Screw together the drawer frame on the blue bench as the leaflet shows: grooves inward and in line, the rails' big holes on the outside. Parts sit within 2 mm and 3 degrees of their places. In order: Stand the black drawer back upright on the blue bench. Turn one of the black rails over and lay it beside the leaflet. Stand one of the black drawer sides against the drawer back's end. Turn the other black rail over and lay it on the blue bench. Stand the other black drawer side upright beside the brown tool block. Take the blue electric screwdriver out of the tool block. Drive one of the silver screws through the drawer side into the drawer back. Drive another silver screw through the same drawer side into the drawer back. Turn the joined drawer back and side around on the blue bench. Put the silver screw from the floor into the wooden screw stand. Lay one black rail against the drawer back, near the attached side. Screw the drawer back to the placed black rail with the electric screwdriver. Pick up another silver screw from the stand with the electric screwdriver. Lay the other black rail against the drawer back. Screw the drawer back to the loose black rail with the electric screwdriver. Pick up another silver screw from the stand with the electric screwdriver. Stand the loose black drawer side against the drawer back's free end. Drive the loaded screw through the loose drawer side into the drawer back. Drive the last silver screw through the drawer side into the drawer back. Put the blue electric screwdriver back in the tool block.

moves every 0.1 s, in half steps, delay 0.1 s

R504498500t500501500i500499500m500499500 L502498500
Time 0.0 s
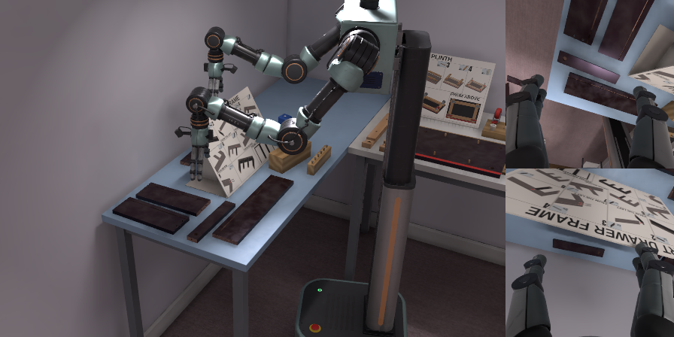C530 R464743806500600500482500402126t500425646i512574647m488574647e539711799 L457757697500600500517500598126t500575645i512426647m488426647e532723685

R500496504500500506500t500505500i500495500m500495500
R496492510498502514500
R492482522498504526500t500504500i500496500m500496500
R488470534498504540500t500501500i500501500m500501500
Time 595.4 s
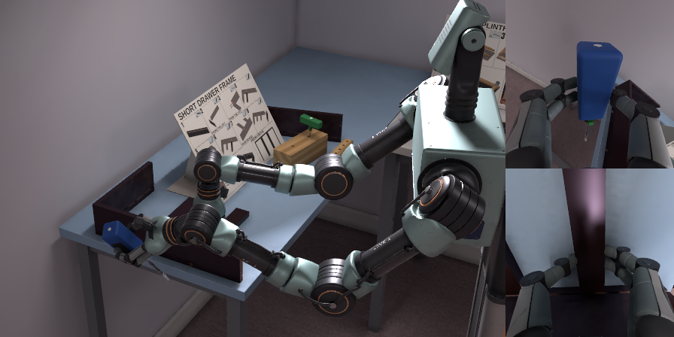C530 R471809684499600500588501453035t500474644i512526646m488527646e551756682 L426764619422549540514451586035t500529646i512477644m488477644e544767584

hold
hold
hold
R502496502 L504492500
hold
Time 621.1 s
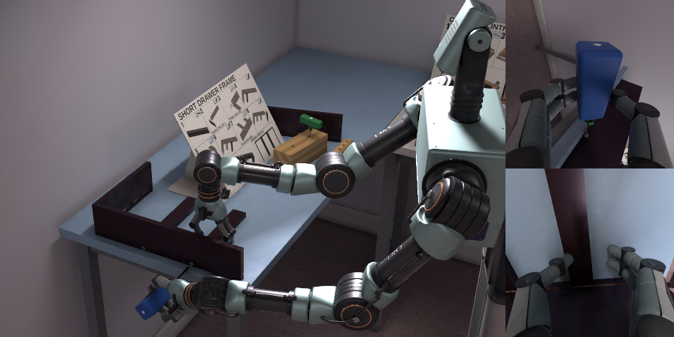C530 R473807680502600502588499452050t500466645i512533647m488534646e549754679 L442813630438554558450417525036t500529646i512476644m488477644e555774582

L502502520
L504502522
L504502522
hold
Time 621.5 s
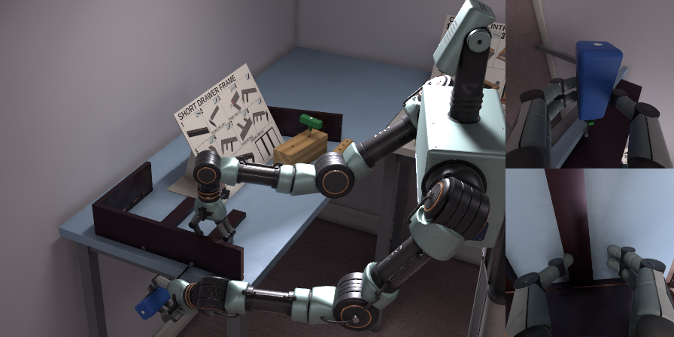C530 R472807680503600502587499452050t500467644i512533647m488534646e549754680 L442813630438553558451417524036t500529646i512476644m488477644e555774582

Rt500492504 L504502522
hold
hold
hold
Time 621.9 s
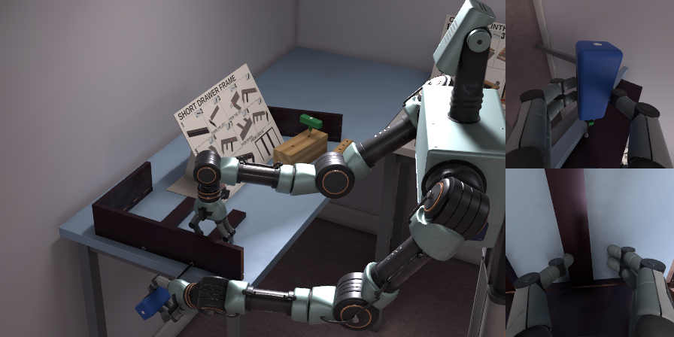C530 R472807680503600502587499452049t500467645i512533647m488534646e549754680 L442813630439554558450417525036t500529646i512476644m488477644e555774582

hold
hold
hold
Rt500491504
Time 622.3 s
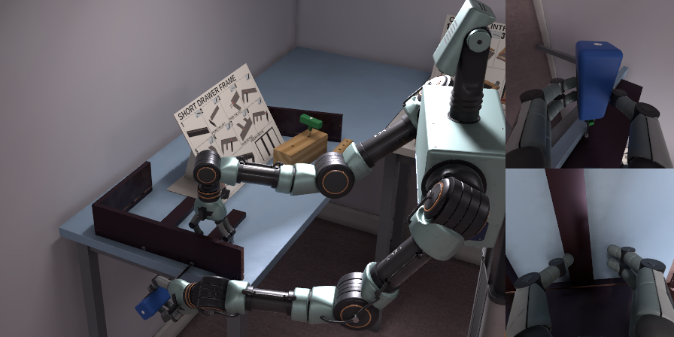C530 R472807680503600502587499452049t500467645i512533647m488534646e549754680 L442813630439554558450417525036t500529646i512476644m488477644e555774582

hold
hold
hold
hold
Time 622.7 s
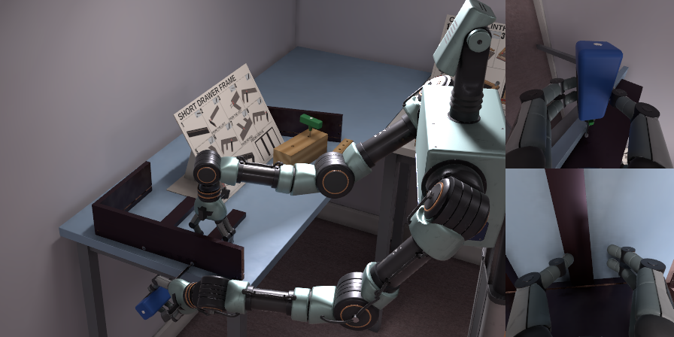C530 R472807680503600502587499452049t500467645i512533647m488534646e549754680 L442813631439554558450417525036t500529646i512476644m488477644e555774582

hold
hold
Rt500490504
hold
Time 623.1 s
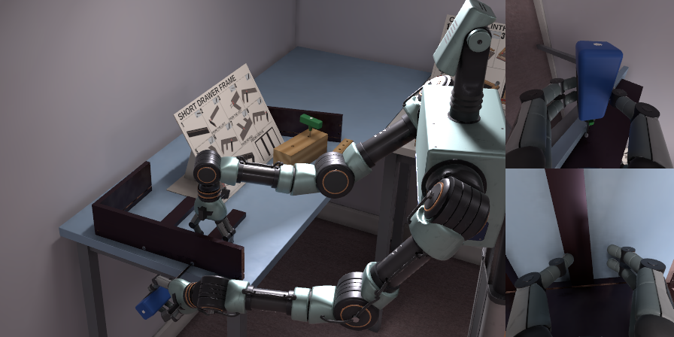C530 R472807680503600502587499452049t500467645i512533647m488534646e549754680 L442813631439554558450417525036t500529646i512476644m488477644e555774582

hold
hold
Rt500490503
hold
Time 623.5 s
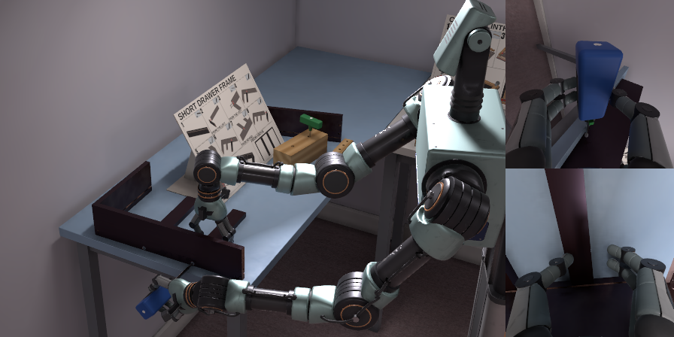C530 R473807680503600502587499452049t500467645i512533647m488534646e549754680 L442813631439554558450417525036t500529646i512476644m488477644e555774582

hold
hold
hold
hold
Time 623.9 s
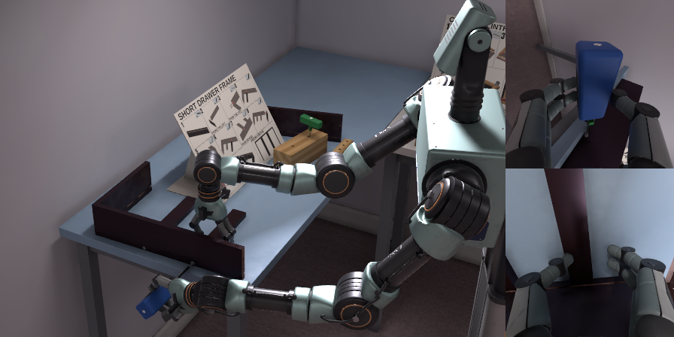C530 R473807680503600502587499452050t500466645i512533647m488534646e549754680 L442813631439554558450417525036t500529646i512476644m488477644e555774583

hold
hold
Rt500491503
hold
